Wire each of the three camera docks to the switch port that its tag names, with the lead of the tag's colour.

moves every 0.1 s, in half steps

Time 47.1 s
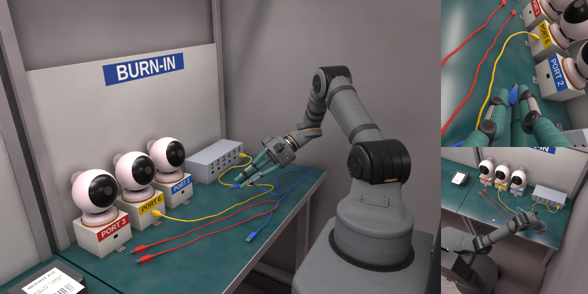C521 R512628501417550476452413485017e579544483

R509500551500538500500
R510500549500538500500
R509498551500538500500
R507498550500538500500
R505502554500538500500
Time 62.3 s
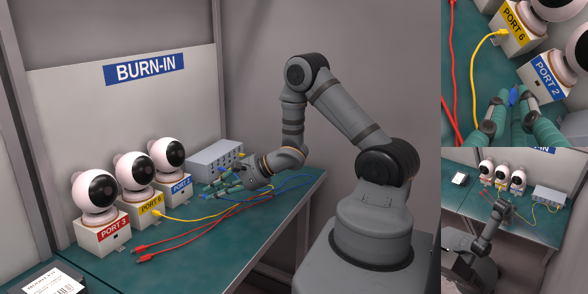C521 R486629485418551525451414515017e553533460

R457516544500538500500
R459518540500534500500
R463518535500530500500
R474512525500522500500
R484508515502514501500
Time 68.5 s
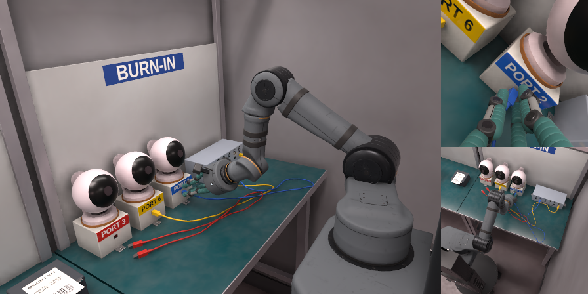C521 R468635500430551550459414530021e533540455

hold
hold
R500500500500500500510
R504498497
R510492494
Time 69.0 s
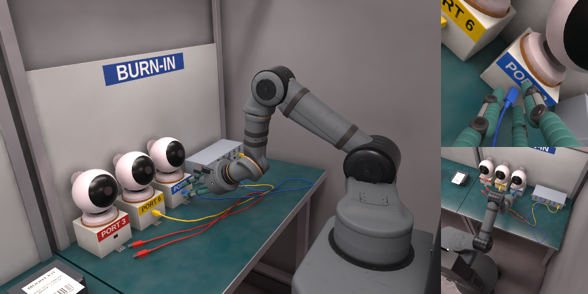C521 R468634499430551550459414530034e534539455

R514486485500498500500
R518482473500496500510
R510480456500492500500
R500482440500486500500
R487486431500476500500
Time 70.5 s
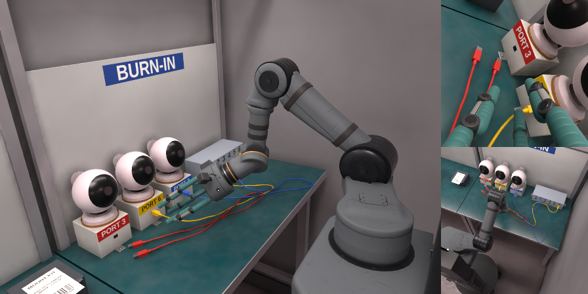C521 R457629457414550489450414493045e536535455

R478508445500462500500
R476514444500462500500
R476520444500464500500
R478524445500468500500
R481522451500472500500
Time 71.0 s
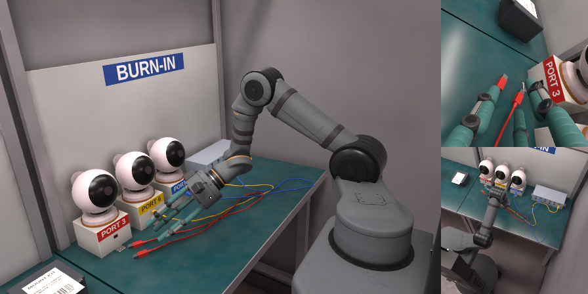C521 R451634442422550462455414478045e527540459

R486518464500478500500
R492512476500486500500
R495506487502492501500
hold
R500500500500500500500
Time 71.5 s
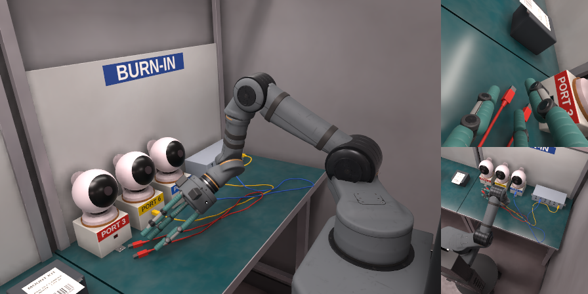C521 R449636437426550455458414473045e522544459

hold
R499500502500502500486
R494506499
R485512495500500500500
R478520494
R478526496498500499500
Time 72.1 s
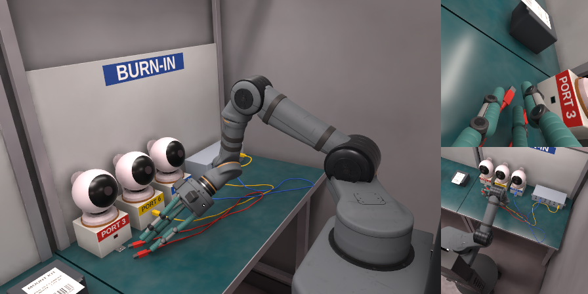C521 R447638436426550455457414473031e520546459

R484524497
R492516498500500500490
R498510499
R500508500500500500478
hold
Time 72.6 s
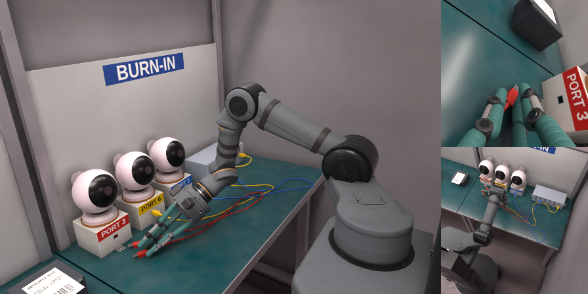C521 R445643436426550454457413474019e517550459

R498502499
hold
hold
hold
hold
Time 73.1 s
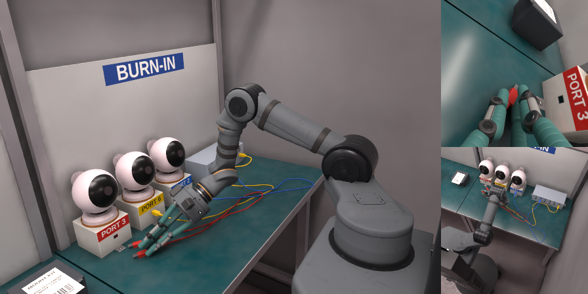C521 R444643436426550454457413474017e517550459

R500496500
R501488498
R501476498e512484493
R500466500e515476492
R500468500e515478492
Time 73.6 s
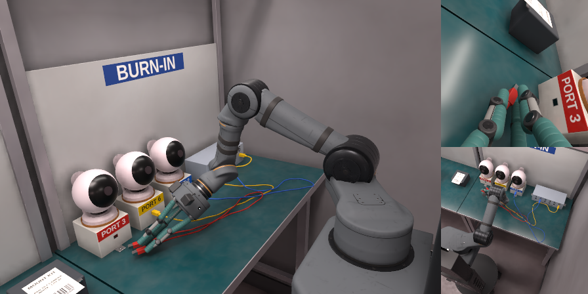C521 R444638436426550454457413474017e519547458

R500476500e509484495
R500486500
hold
hold
hold
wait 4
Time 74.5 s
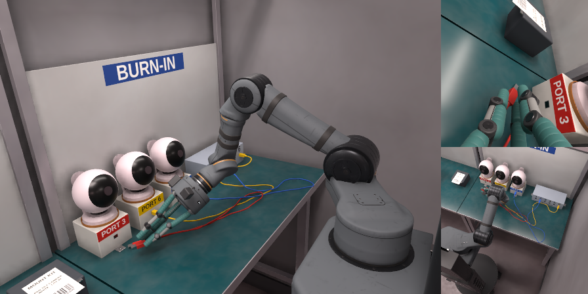C521 R444635436426550454457413474017e520544457

hold
R510496507500504500500
R522492515500506500500
R542484527500512500500
R558480537500516500500
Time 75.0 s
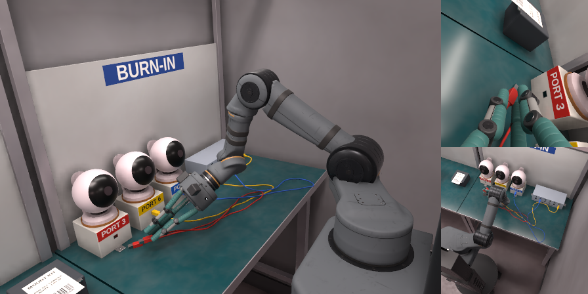C521 R451633440423550460455414477017e524541458

R570476554499520502500
R574478567500522500500
R573486580500524500500
R570492585500526500500e571492523
R567498592500526500500e571496523
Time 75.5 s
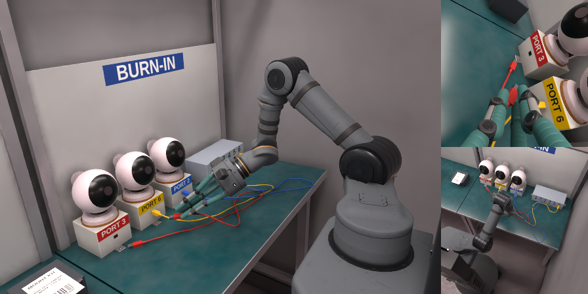C521 R470628460416550478452413487017e543535463

R564498593500524500500
R562500597500526500500
R562500597501526498500
R563500595501526498500
R563500595502526501500
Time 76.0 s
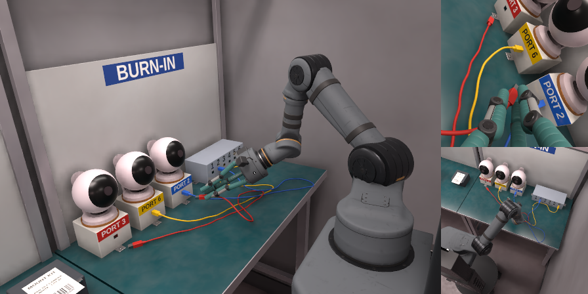C521 R487628485413550498450413498017e559535470

R564502598502526501500
R563500595500526500500
R565500596501526498500e551504509
R563500595501526498500e548508507
R563498595502528501500
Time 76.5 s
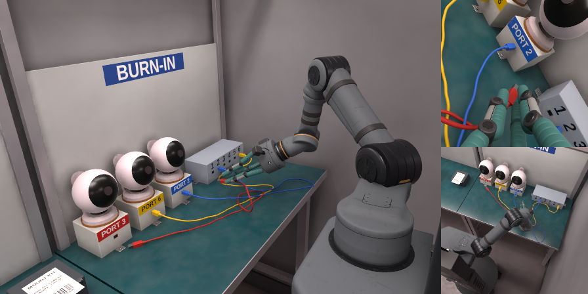C521 R503628511415550518451413510017e573537474

R562500597502528501500
R552504594500526500500
R541506591501526498500
R522512588501528498500
R504516584503526499500
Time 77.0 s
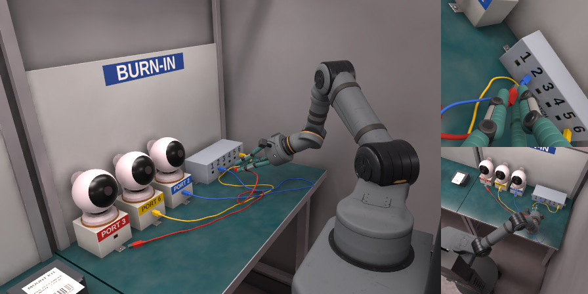C521 R514630536422550538455413521017e578541479

R491520573502524501500
R484518561500522500500
R486514542501516498500
R490508526503510499500
R494504513
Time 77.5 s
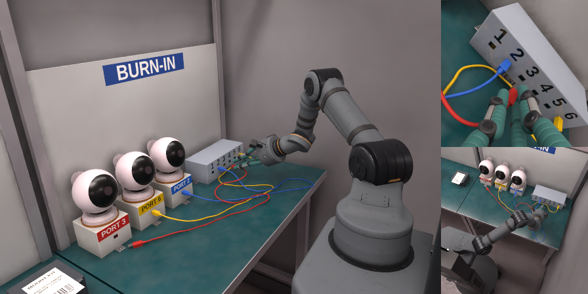C521 R511634548429550549458413527017e573546482

hold
hold
hold
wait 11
R494500504
R488500507
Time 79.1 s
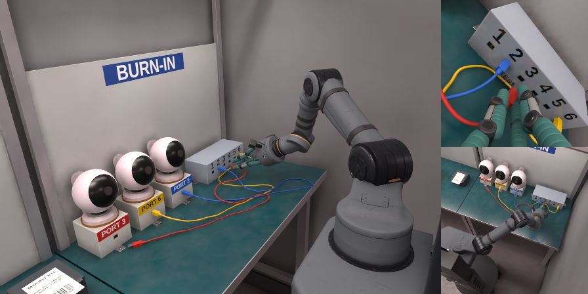C521 R511634549429549550458413526017e572547483

R483502512499500497500
R480502513
R480500513501500498500
R485500513
R487498509
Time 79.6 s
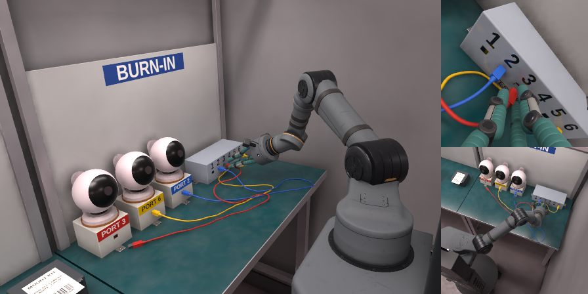C521 R506634552429550549457414526017e568548484

R491500505
hold
R496500503
hold
hold
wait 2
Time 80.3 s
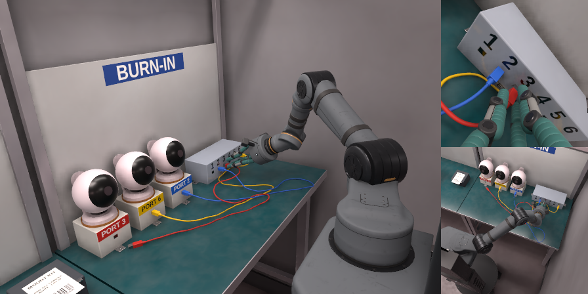C521 R505634552429551549457414526017e567548484

R488500506
R481500511
R478500514
R475498515
R474500516
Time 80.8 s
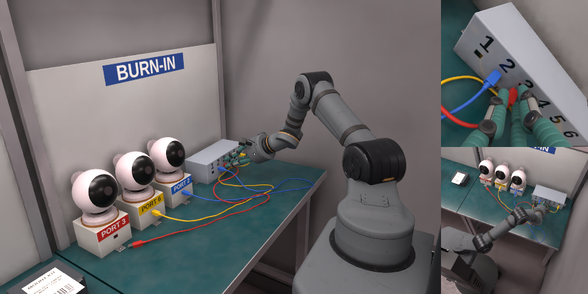C521 R504634554430552549456415528017e566549484

R478500514
R478498514
R479498512
R485498508
R494498504
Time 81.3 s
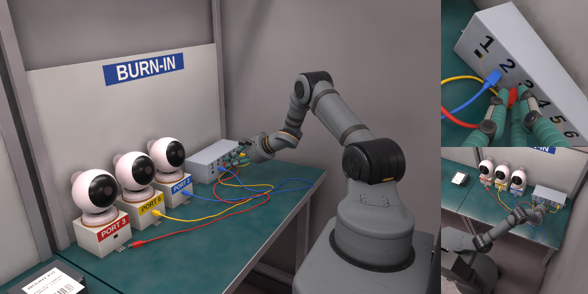C521 R504634554430552549456414527017e566548484

R498498499
R504498495
hold
hold
hold
R504498495
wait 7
